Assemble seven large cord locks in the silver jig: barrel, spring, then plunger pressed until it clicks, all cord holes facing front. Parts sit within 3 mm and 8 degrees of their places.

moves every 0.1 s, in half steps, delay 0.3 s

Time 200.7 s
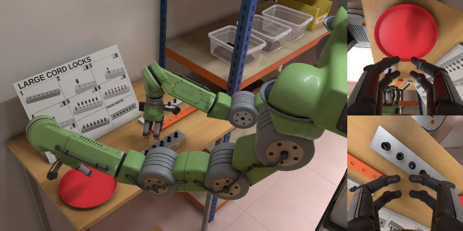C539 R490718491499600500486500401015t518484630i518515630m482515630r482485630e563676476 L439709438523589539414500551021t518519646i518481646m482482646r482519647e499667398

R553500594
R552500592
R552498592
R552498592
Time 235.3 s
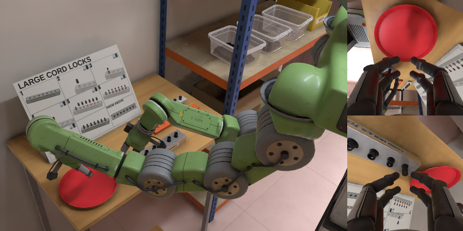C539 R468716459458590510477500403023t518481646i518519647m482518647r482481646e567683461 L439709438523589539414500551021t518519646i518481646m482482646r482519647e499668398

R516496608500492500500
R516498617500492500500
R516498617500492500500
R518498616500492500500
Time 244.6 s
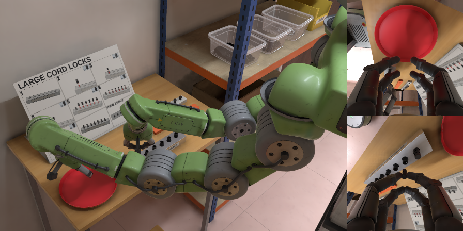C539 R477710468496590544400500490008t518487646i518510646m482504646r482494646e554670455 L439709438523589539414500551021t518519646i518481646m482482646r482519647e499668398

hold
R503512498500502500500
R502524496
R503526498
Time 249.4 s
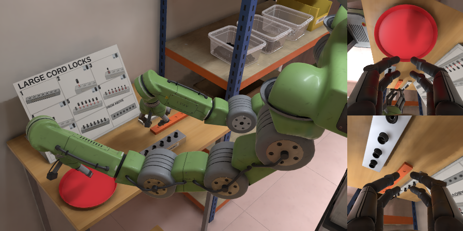C539 R491712506507590543401500517021t518481646i518519646m482519647r482481647e560676471 L439709438523589539414500551021t518519646i518481646m482482646r482519647e499668398

R539500602502520499500
R539498602500520500500
R539496602501520502500
R540500599501518502500
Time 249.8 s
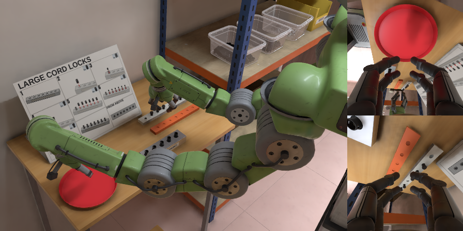C539 R499712527513590541405500530021t518481646i518519646m482519647r482481647e562677480 L439709438523589539414500551021t518519646i518481646m482482646r482519647e499668398

R537510589502516499500
R531522575502514499500
R518530545501508502500
R511530519501504502500
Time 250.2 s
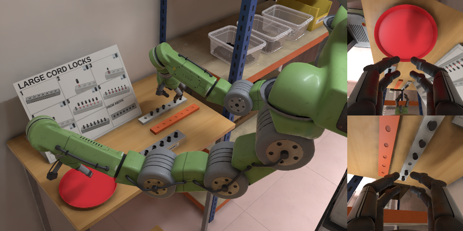C539 R506713548519590539410500543021t518481646i518519646m482519647r482481647e563675491 L439709438523589539414500551021t518519646i518481646m482482646r482519647e499668398

R504520502
R502506499
hold
hold
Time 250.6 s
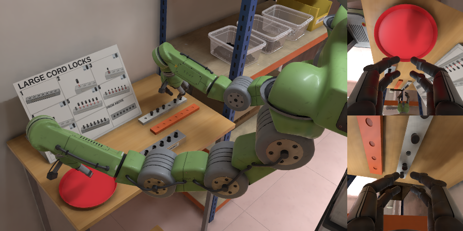C539 R509719557521590538413500549021t518481646i518519646m482519647r482481647e563674496 L439709438523589539414500551021t518519646i518481646m482482646r482519647e499668398

hold
R503512501500496500500
R503524501500494500500
R503526498
R503518498
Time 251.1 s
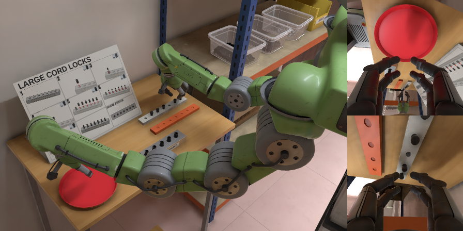C539 R509719557521590538412500548021t518481646i518519646m482519647r482481647e564675496 L439709438523589539414500551021t518519646i518481646m482482646r482519647e499668398

R502510499
R503502501
hold
hold
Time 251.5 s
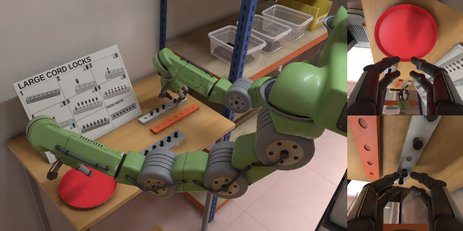C539 R509724557520590539411500546021t518481646i518519646m482519647r482481647e564676496 L439709438523589539414500551021t518519646i518481646m482482646r482519647e499668398

Rt500502500i500498500m500497500r500503500
Rt500504500i500496500m500495500r500505500
Ri500496500m500495500r500505500
Rt500504500i500496500m500494500r500505500
Rt500504500i500495500m500494500r500505500
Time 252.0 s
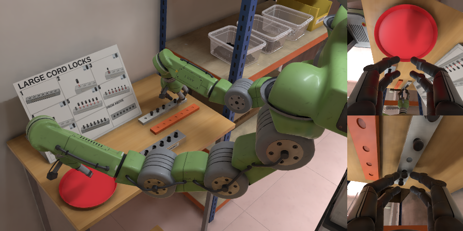C539 R509725557520590539411500546019t518482646i518518646m482518647r482483647e564676496 L439709438523589539414500551021t518519646i518481646m482482646r482519647e499668398

Rt500504500m500494500r500505500
Rt500499500i500501500m500494500r500505500
Ri500501500m500494500r500505500
Rt500501500i500498500m500498500r500503500
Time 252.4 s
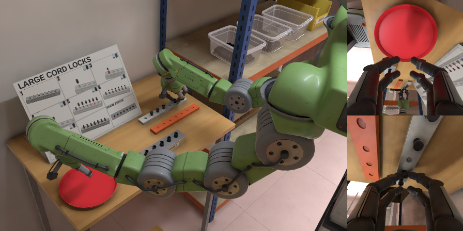C539 R509724557520590539411500546011t518487647i518514647m482511647r482489647e564676496 L439709438523589539414500551021t518519646i518481646m482482646r482519647e499668398

Rt500508497i500488496m500491495r500509496
Rt500514494i500480491m500483490r500517490
Rt500518492i500474487m500477486r500523486
Ri500476487
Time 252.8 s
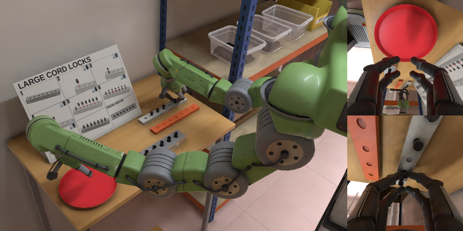C539 R509725557520590539411500546012t518486647i518514647m482507647r482493647e564676496 L439709438523589539414500551021t518519646i518481646m482482646r482519647e499668398

R502496499i500476488r500521488
R502486499
R502472499
R502452495500498500500
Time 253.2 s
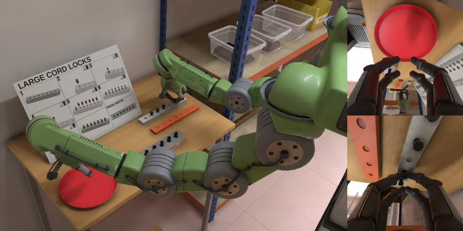C539 R509724557520590539411500546008t518488646i518512646m482505646r482494645e564676496 L439709438523589539414500551021t518519646i518481646m482482646r482519647e499668398

R499436482500496500500
R488434451500492500500
R478444421500486500500
R471468397499482498500
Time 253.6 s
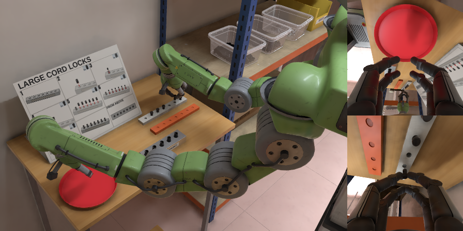C539 R509717556520590539411500545008t518488646i518512646m482505646r482494645e564675496 L439709438523589539414500551021t518519646i518481646m482482646r482519647e499668398

R468488387499482498500
R467498385499482498500
R466500388500482500500
R468500387500480500500
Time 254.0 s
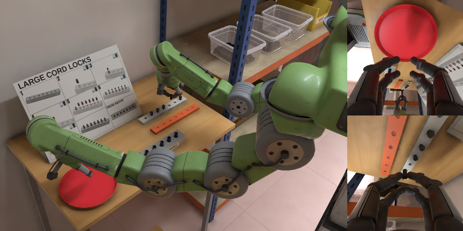C539 R504708539515590541406500535008t518488646i518512646m482505646r482494645e564675489 L439709438523589539414500551021t518519646i518481646m482482646r482519647e499668398

R468500387500480500500
R469500389497480499500
R469500389497482499500
R469498389500482500500
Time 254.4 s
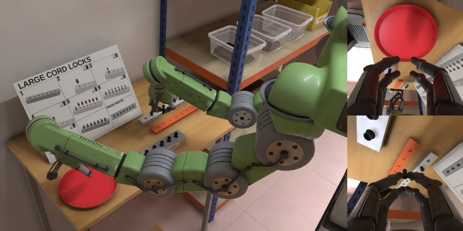C539 R496708515509590543402500522007t518488646i518512646m482505646r482494645e563677477 L439709438523589539414500551021t518519646i518481646m482482646r482519647e499668398

R469498389500480500500
R470498395498480501500
R474500406498484501500
R484510435498488501500
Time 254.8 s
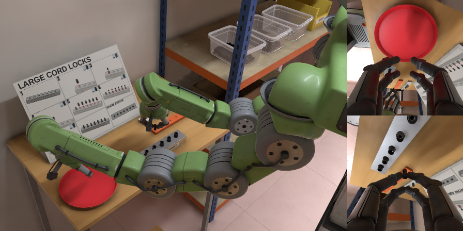C539 R489708492504590544400500508007t518488646i518512646m482505646r482494645e561676467 L439709438523589539414500551021t518519646i518481646m482482646r482519647e499668398

R491518464
R499516487
hold
hold
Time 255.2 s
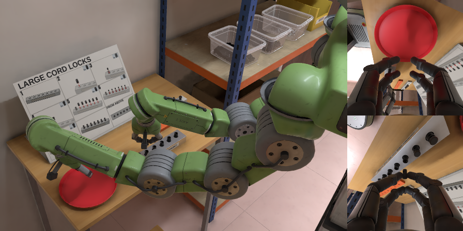C539 R484710475500590544400501498007t518488646i518512646m482505646r482494645e558674458 L439709438523589539414500551021t518519646i518481646m482482646r482519647e499668398

hold
hold
R503508498500494500500
R503520498500490500500
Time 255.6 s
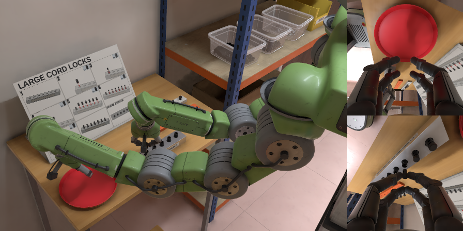C539 R484712474499590544400500498007t518488646i518512646m482505646r482494645e558675457 L439709438523589539414500551021t518519646i518481646m482482646r482519647e499668398

R503524498
R503520501
R503510501
hold
hold
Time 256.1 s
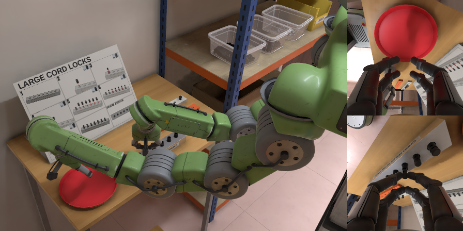C539 R484715473498590544400500493007t518488646i518512646m482505646r482494645e560677457 L439709438523589539414500551021t518519646i518481646m482482646r482519647e499668398

R503504501
R503510501
R503512501
R504508500
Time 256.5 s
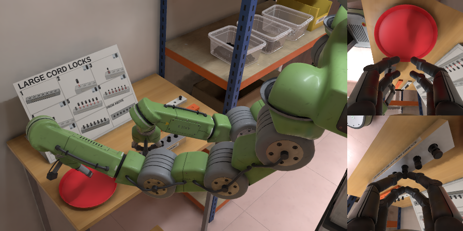C539 R484717473497590544400500493007t518488646i518512646m482505646r482494645e560677457 L439709438523589539414500551021t518519646i518481646m482482646r482519647e499668398

R504508500500498500500
R505504502
R505496502500500500500
R504490502
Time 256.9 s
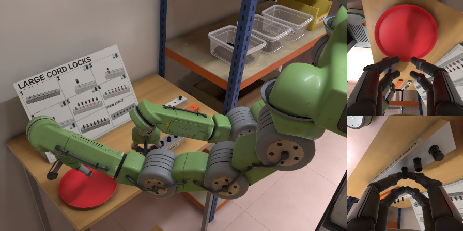C539 R484718473497590543400500493007t518488646i518512646m482505646r482494645e560678457 L439709438523589539414500551021t518519646i518481646m482482646r482519647e499668398

R503490501
R503492501
hold
hold
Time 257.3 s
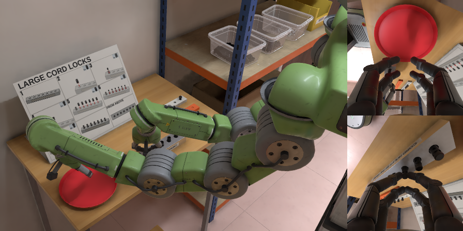C539 R484717473497590543400500493007t518488646i518512646m482505646r482494645e561678458 L439709438523589539414500551021t518519646i518481646m482482646r482519647e499668398

hold
R503502501t500513494i500482492m500484491r500516491
R503506501t500504499i500494498m500494498r500506498
Rt500499500i500501500m500501500r500499500
Rt500499500m500501500r500499500
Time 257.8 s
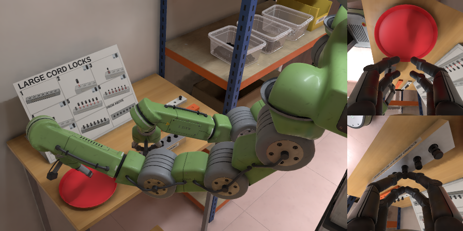C539 R484717473497590544400500493007t518488646i518512646m482505646r482494645e560678458 L439709438523589539414500551021t518519646i518481646m482482646r482519647e499668398

Rt500498499i500501499m500502499r500499499
Rt500498500i500502500r500498500
Rt500495500i500505500m500507500r500493500
Rt500494500i500506500m500511501r500490501
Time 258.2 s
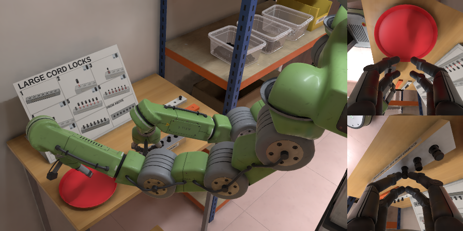C539 R484718473497590543400500493011t518486647i518514647m482507646r482492646e560678458 L439709438523589539414500551021t518519646i518481646m482482646r482519647e499668398

R503494501t500497500i500503500
R504490500
R504480500r500497500
R504474502
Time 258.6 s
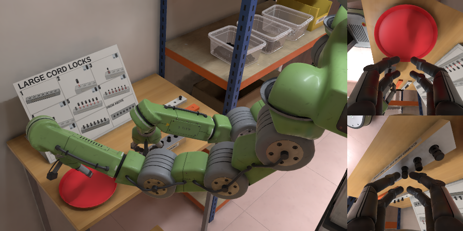C539 R484718473497590543400500493020t518482646i518518646m482512646r482487646e561678458 L439709438523589539414500551021t518519646i518481646m482482646r482519647e499668398

R508474526500502500500m500501500
R513482552500506500500
R518490580500510500500
R520494599500512500500
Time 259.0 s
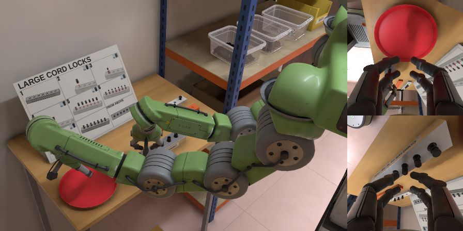C539 R484714473497590544400500493022t518481646i518519646m482518646r482481646e560677458 L439709438523589539414500551021t518519646i518481646m482482646r482519647e499668398

R523498609500512500500
R523500609500510500500
R522498607502512499500
R523498606502512499500
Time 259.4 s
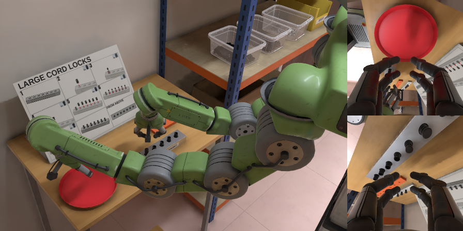C539 R486712489499590543400500499022t518481646i518519646m482519647r482481646e561678464 L439709438523589539414500551021t518519646i518481646m482482646r482519647e499668398

R524498608500512500500
R523496609501510502500
R523496609501512502500
R523500606500512500500
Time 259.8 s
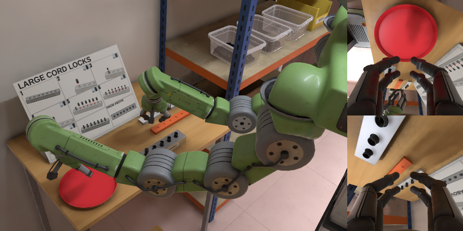C539 R490712511503590543400500507022t518481646i518519646m482519647r482481646e562678474 L439709438523589539414500551021t518519646i518481646m482482646r482519647e499668398

R521510594500510500500
R518522577501508502500
R513530548
R507532521
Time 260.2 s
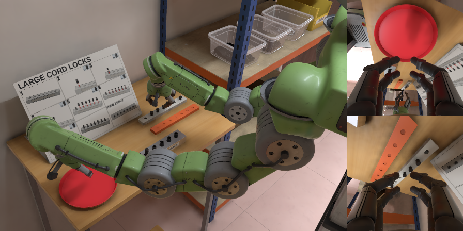C539 R495712534507590542401500516022t518481646i518519646m482519647r482481646e561676485 L439709438523589539414500551021t518519646i518481646m482482646r482519647e499668398

R502520503
hold
hold
hold
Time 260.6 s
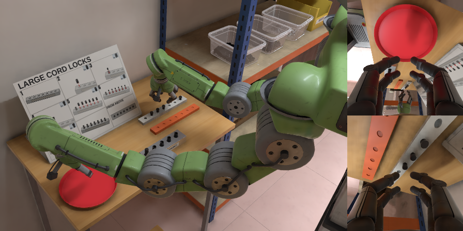C539 R497718545508590542402500519022t518481646i518519646m482519647r482481646e562676490 L439709438523589539414500551021t518519646i518481646m482482646r482519647e499668398

hold
R504510500500506500500
R504522500500510500500
R503526501
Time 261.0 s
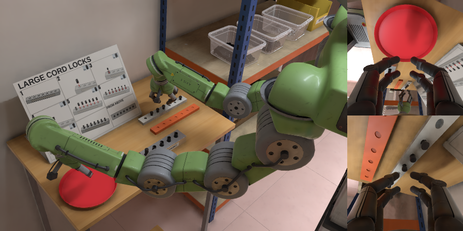C539 R496719545508590543402500519022t518481646i518519646m482519647r482481646e562677489 L439709438523589539414500551021t518519646i518481646m482482646r482519647e499668398

R503520501
R503510501
hold
hold
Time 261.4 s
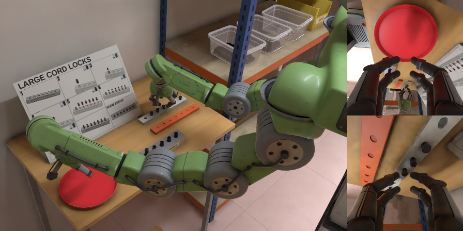C539 R497724545510590542403500523022t518481646i518519646m482519647r482481646e562677490 L439709438523589539414500551021t518519646i518481646m482482646r482519647e499668398

hold
Rt500505500i500496500m500495500r500505500
hold
Rt500505500i500496500m500495500r500505500
Rt500505500i500495500m500495500r500505500
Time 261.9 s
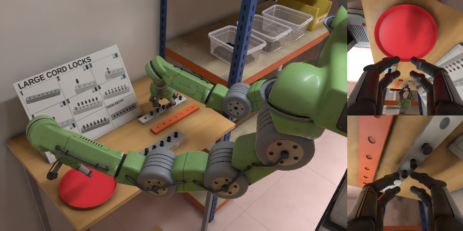C539 R497724545510590542403500523022t518481646i518518646m482519647r482481646e562677490 L439709438523589539414500551021t518519646i518481646m482482646r482519647e499668398

Rt500505500m500495500r500505500
Rt500499500i500501500m500495500r500505500
Rm500495500r500505500
Rt500499499i500500499m500495500r500505500
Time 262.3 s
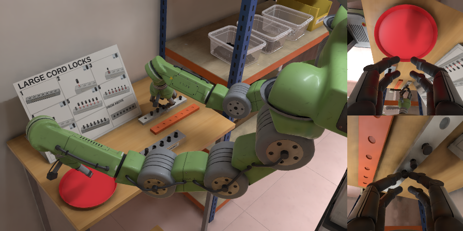C539 R497724545510590542403500523011t518487647i518514647m482513647r482487647e562677490 L439709438523589539414500551021t518519646i518481646m482482646r482519647e499668398

Rm500495500r500505500
Rt500507498i500491497m500492496r500507496
Rt500513495i500482493m500484491r500516491
Rt500518492i500475488m500477486r500523486
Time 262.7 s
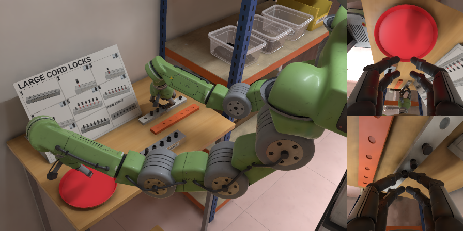C539 R497724545510590542403500523013t518486647i518515646m482507647r482493647e562677490 L439709438523589539414500551021t518519646i518481646m482482646r482519647e499668398

hold
R503492501i500477489
R503482501
R503462498
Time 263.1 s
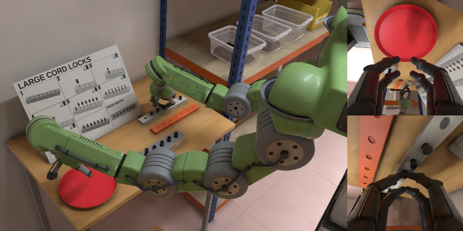C539 R497724545510590542403500523008t518488646i518512646m482505645r482495645e562677490 L439709438523589539414500551021t518519646i518481646m482482646r482519647e499668398

R502442492500496500500
R501432481500486500500
R497438463500474500500
R495456450502466499500
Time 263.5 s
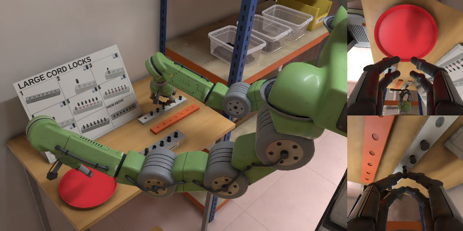C539 R497719545510590542403500523008t518488646i518512646m482505645r482495645e562676490 L439709438523589539414500551021t518519646i518481646m482482646r482519647e499668398

R494480446501462497500
R494496446499460498500
R494500446499460498500
R496500445500462500500
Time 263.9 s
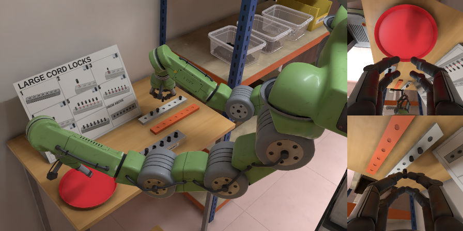C539 R495708537501590544400499503008t518488646i518512646m482505645r482495645e563677486 L439709438523589539414500551021t518519646i518481646m482482646r482519647e499668398

R495498443500462500500
R495500443500462500500
R493498444498460501500
R494500446497460499500
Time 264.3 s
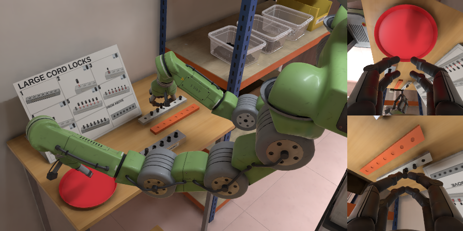C539 R493708525489590543403500475008t518488646i518512646m482505645r482495645e568682481 L439709438523589539414500551021t518519646i518481646m482482646r482519647e499668398

R495500443499460498500
R495500443500462500500
R495500443500462500500
R496498445500462500500
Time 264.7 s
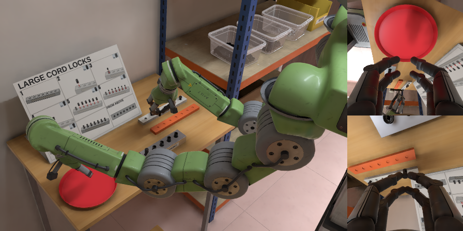C539 R491708513478590537414500448008t518488646i518512646m482505645r482495645e573686476 L439709438523589539414500551021t518519646i518481646m482482646r482519647e499668398

R496498445498460501500
R495498443498460501500
R495498443498460501500
R495500443500460500500
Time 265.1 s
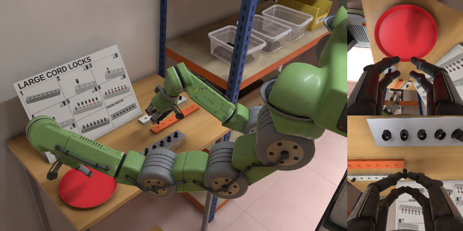C539 R490708501468590530432501427008t518488646i518512646m482505645r482495645e577688473 L439709438523589539414500551021t518519646i518481646m482482646r482519647e499668398

R495500443500462500500
R496500445500462500500
R498498448498464501500
R500504459498472501500
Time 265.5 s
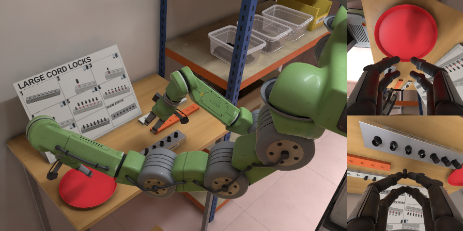C539 R488708489461590520456501410008t518488646i518512646m482505645r482495645e580689470 L439709438523589539414500551021t518519646i518481646m482482646r482519647e499668398

R499516473498482501500
R499518487500490500500
R502510496
hold
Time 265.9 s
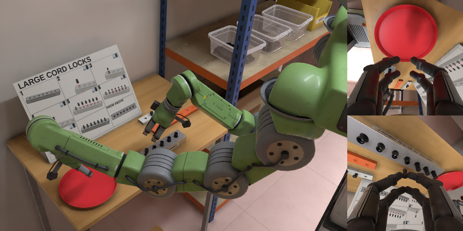C539 R487709478457590510477500403008t518488646i518512646m482505645r482495645e581690468 L439709438523589539414500551021t518519646i518481646m482482646r482519647e499668398

hold
hold
hold
R504510500498504501500
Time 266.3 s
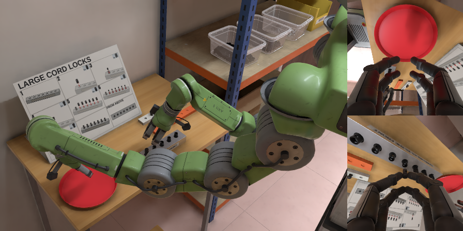C539 R487711477457590509480500402008t518488646i518512646m482505645r482495645e582691468 L439709438523589539414500551021t518519646i518481646m482482646r482519647e499668398

R504520500500508500500
R504524500500508500500
R504520500
R504512500
hold
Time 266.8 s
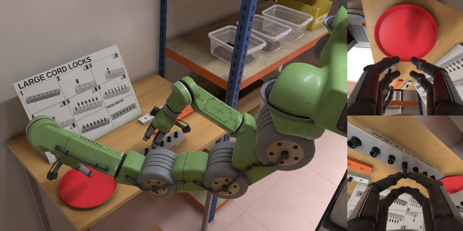C539 R487714477458590510476500403008t518488646i518512646m482505645r482495645e583692468 L439709438523589539414500551021t518519646i518481646m482482646r482519647e499668398

hold
R503506501
R503512501
R503512501
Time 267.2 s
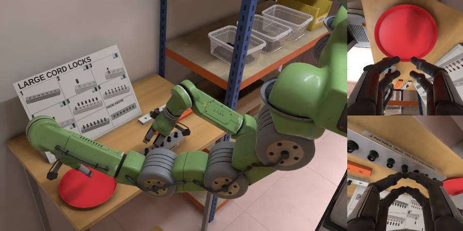C539 R487716477458590511476500403008t518488646i518512646m482505645r482495645e584693468 L439709438523589539414500551021t518519646i518481646m482482646r482519647e499668398

R503508501
R503508501
R503504501
R503496501
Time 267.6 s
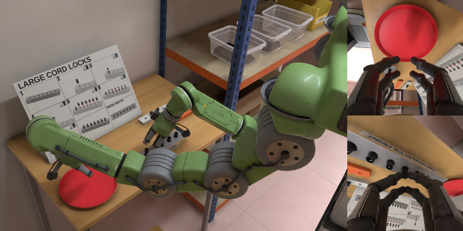C539 R487718477457590511476500403008t518488646i518512646m482505645r482495645e585693468 L439709438523589539414500551021t518519646i518481646m482482646r482519647e499668398

R503490501
R503488501
hold
hold
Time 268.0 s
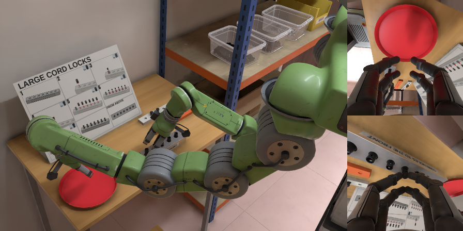C539 R487718477458590511476500403008t518488646i518512646m482505645r482495645e584693468 L439709438523589539414500551021t518519646i518481646m482482646r482519647e499668398

hold
hold
R503504501t500509497i500488496m500489495r500511495
R503508501t500499500i500499500m500499500r500501500
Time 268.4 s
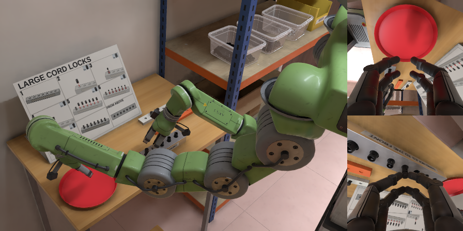C539 R487717477458590511476500403008t518488646i518512646m482505645r482495645e584693468 L439709438523589539414500551021t518519646i518481646m482482646r482519647e499668398

Ri500501500m500501500r500499500
Rt500499500i500501500m500501500r500499500
Rt500499499i500502499m500502499r500498499
Rt500498499i500502499m500502499r500498499
